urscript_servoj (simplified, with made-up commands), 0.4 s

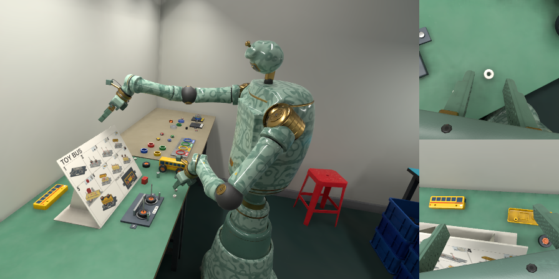R joints 83 13 -58 49 67 -80 -129, 750 -170 327, 64 3 -77, 4 -100 0, 110. L joints 43 24 -82 106 42 -70 -127, 381 -29 44, 35 -43 -83, -77 -64 0, 39. Torso joints 395. Base. Camera 448 1027 720, -16 -91 -37, -98 13 12
right: servoj([1.4573, 0.2322, -1.0120, 0.8494, 1.1664, -1.3995, -2.2596])
right: rq_move(0)
left: servoj([0.7444, 0.4137, -1.4284, 1.8537, 0.7410, -1.2266, -2.2122])
left: rq_move(165)
set_torso([0.395])
set_base([0.000, 0.000, 0.0000])

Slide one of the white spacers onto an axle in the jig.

left: servoj([0.7396, 0.3485, -1.4459, 1.7191, 0.7012, -1.1380, -2.2546])
set_base([0.000, 0.000, 0.0002])
